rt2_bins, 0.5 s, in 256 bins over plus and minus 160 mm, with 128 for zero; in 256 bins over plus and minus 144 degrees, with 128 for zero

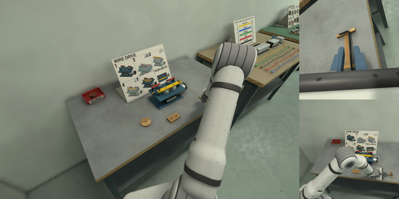R 590 -442 59, 56 -59 -59, -83 -31 -47, 19. Base. Camera 4 130 696, 71 -18 -69, -24 -97 0

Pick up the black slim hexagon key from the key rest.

0 136 131 109 128 129 128 228 128 128 128
